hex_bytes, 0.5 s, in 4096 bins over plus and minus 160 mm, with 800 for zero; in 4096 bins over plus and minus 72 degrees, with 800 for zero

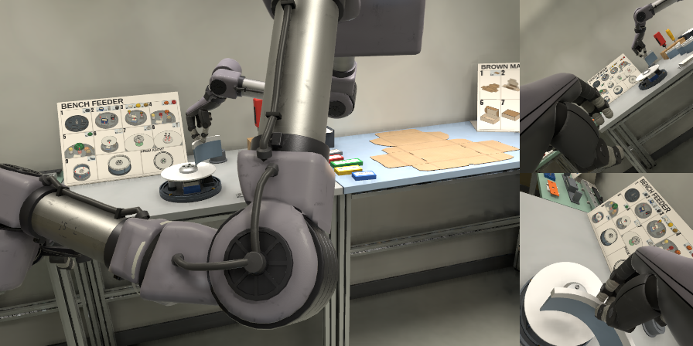R -201 335 1276, -1 100 1, -87 -2 50, 1, tips 15 38 124, 21 55 125, 5 54 125, -12 42 56, -28 39 51. L -322 327 608, -10 83 55, 14 56 -82, 40, tips 15 -20 124, 23 -75 125, 5 -74 125, -11 -40 66, -27 -37 59. Base. Camera 503, -2 34 94, 100 6 0

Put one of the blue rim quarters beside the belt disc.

6BCBD17927F37F4B59FFF800800800800800800800800800800800800800800800800800800800800800969800800800800800800800800800800800800800800800800800800
